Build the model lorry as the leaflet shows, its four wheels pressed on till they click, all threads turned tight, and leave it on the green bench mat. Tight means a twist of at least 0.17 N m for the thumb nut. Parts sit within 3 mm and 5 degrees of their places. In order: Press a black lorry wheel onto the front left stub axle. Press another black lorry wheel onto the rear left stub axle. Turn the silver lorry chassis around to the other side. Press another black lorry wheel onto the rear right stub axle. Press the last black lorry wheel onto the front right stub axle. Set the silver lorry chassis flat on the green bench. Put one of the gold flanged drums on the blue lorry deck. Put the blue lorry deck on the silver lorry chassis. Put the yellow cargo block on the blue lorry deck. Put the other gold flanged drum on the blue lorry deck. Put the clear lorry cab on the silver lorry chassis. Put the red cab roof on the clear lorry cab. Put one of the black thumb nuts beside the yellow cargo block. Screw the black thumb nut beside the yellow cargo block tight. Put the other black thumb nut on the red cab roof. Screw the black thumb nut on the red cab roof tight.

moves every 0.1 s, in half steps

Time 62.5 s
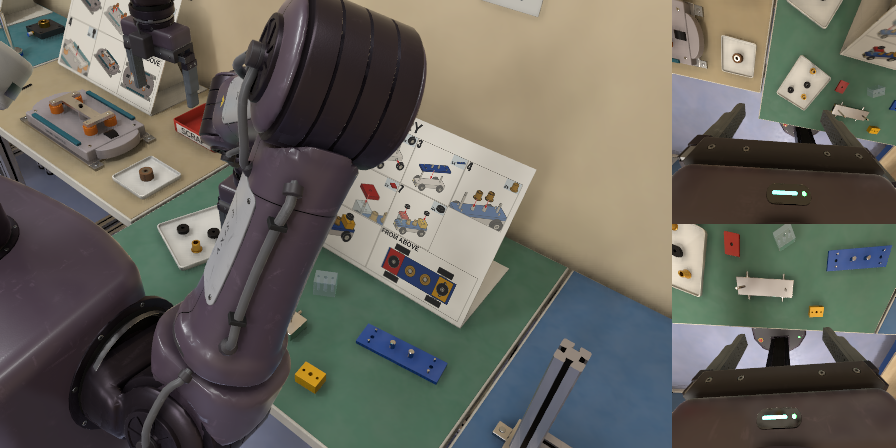C542 R481650398500600500587500451110e503542330 L430630477500600500587500451110e375558424

R500498497 L500498497
R500494497 L500494497
R500484497e499486506 L499484496e507486502
R498468497e500468507 L499468496e505470504
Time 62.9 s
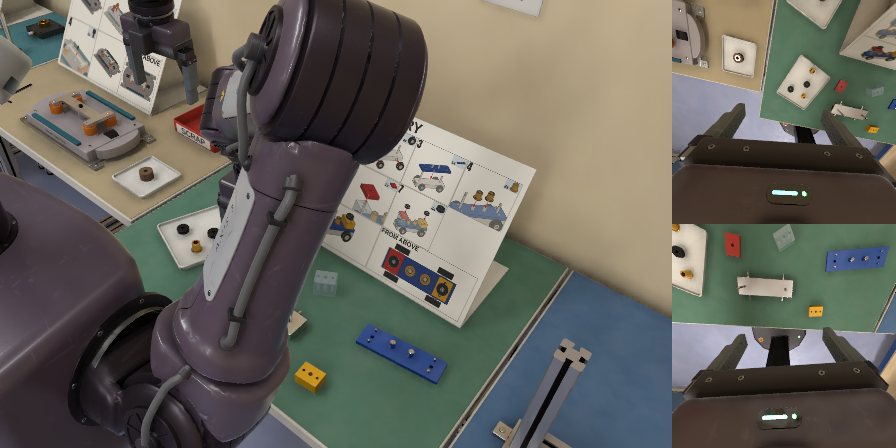C542 R481647398500600500587500451110e503541330 L430627477500600500587500451110e376557423

R498456497e501458504 L499454496e507460502
R499448496e499458498 L499446496e512456499
R500452497e498460501 L500452497e510458500
R500456497e501460504 L500456497e508462501
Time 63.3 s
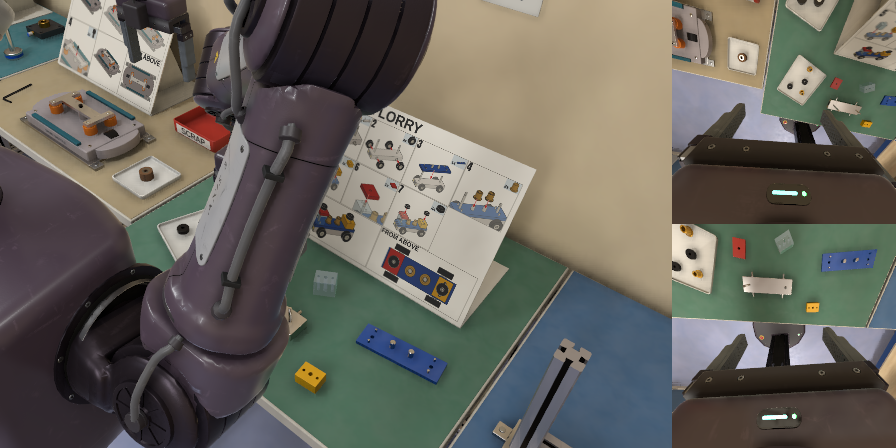C542 R481637397500600500587500451110e503531329 L430617476500600500587500451110e376547423

R502460499e500462507 L499460498e507462502
R502460499e499460506 L500460497e507462502
R500462497e499460506 L500460497e505462504
R499460496e500460507 L499460496e505462504
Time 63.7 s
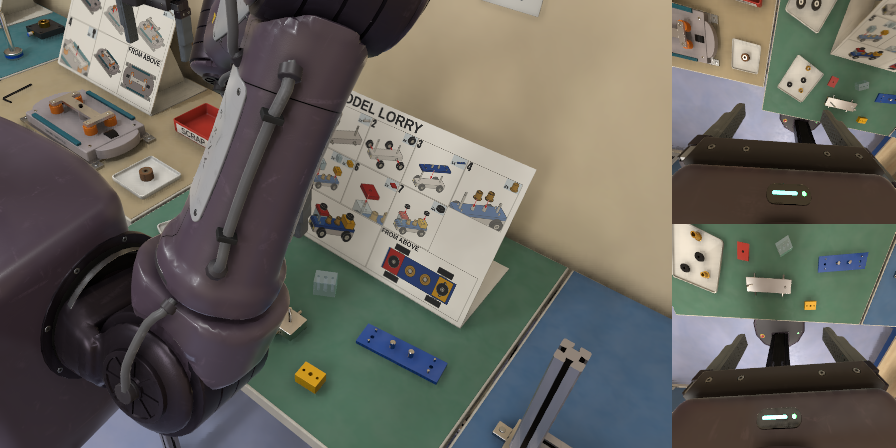C542 R481628398500600500587500451110e503522329 L430608477500600500587500451110e376538423

R499462496e502460509 L499462496e505462504
R499470498e502464513 L500470497e504466505
R499486498e501480512 L500486497e505484506
hold
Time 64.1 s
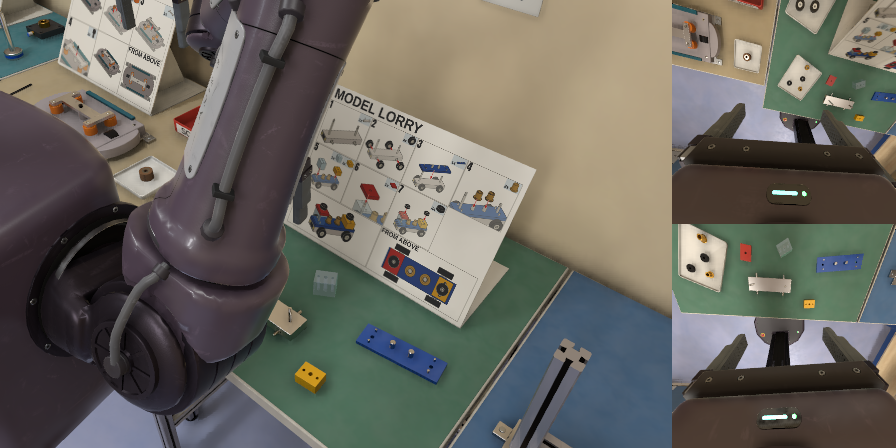C542 R481623398500600500587500451110e503515330 L430603477500600500587500451110e375531424

hold
hold
hold
hold
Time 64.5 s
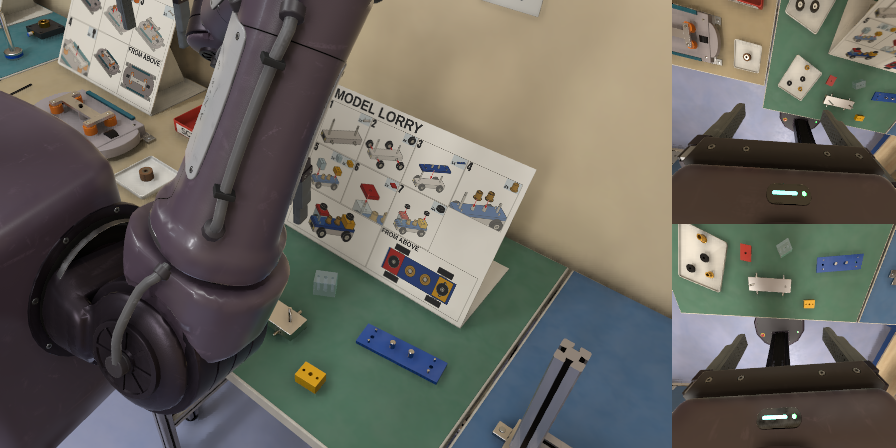C542 R481623398500600500587500451110e503515330 L430603477500600500587500451110e375531424

B501503494
B504509483
B507517469
B510524457
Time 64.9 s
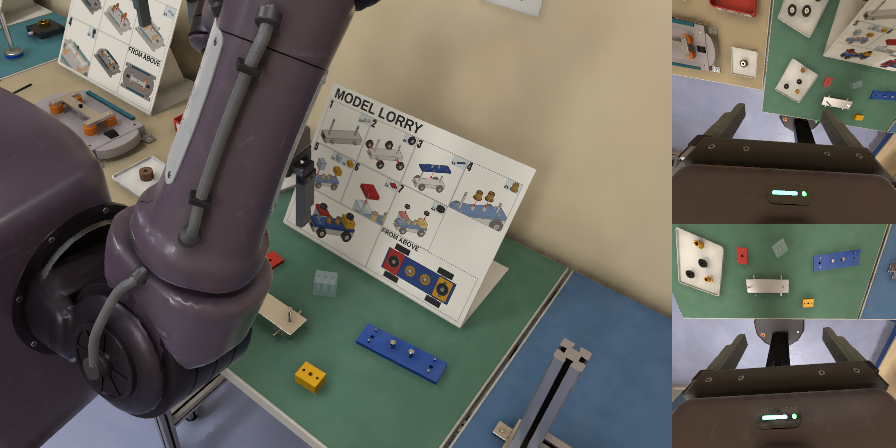C542 R483623397500600500585500447110e501515329 L436603478500600500584500446110e378531429

B513529446
B516533437
B518536431
B518538429
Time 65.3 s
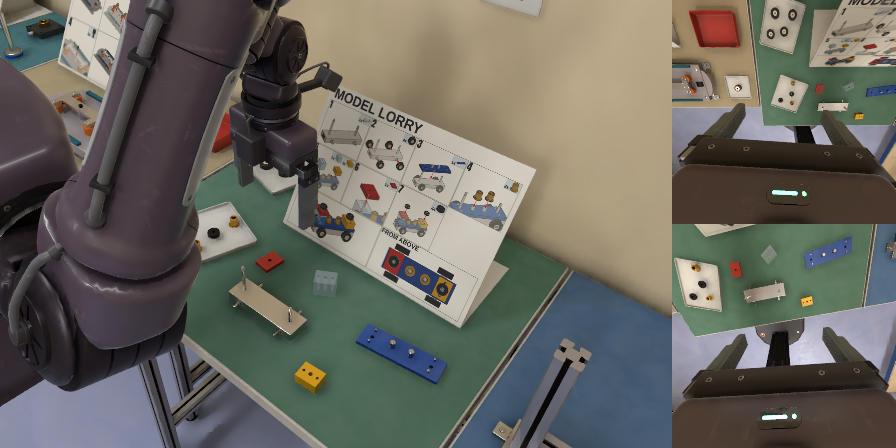C542 R486623398500600500571500430110e491515327 L458603488500600500571500429110e389532448

B518537429
B517535432
B516532438
B513529446
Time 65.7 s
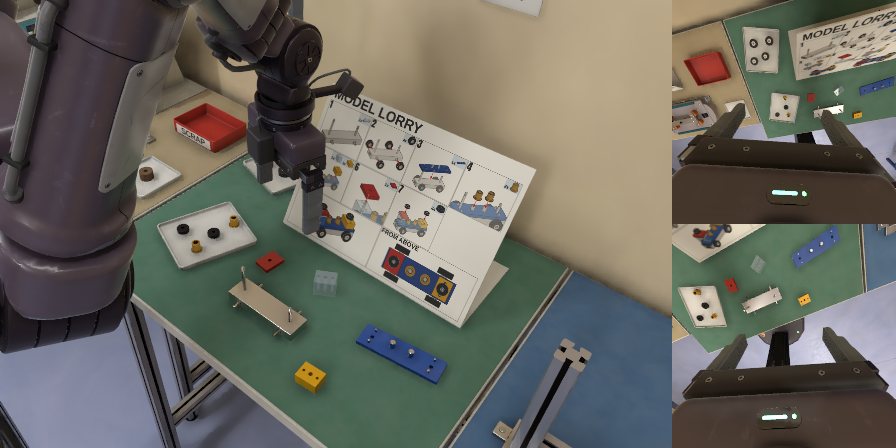C542 R490623398500600500555500417110e480515327 L480603491500600500555500417110e406531467

B510523457
B507516470
B504509483
R499498493
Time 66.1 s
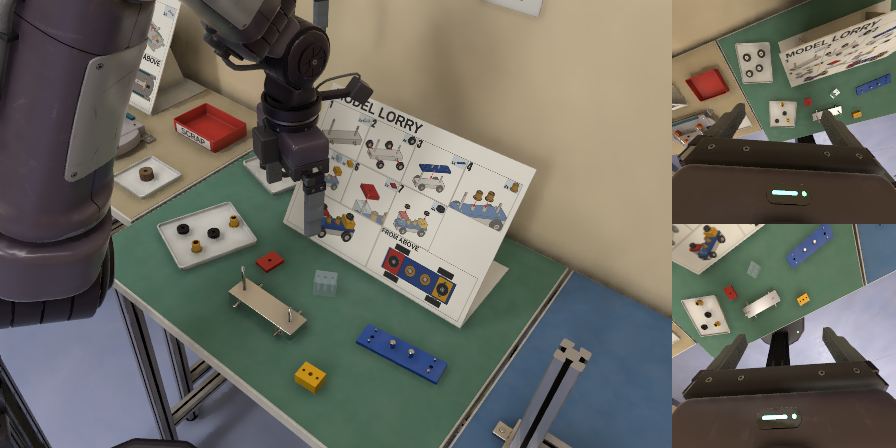C542 R491623397500600500548500413110e475515327 L489603491500600500548500412110e415531474

hold
hold
hold
hold
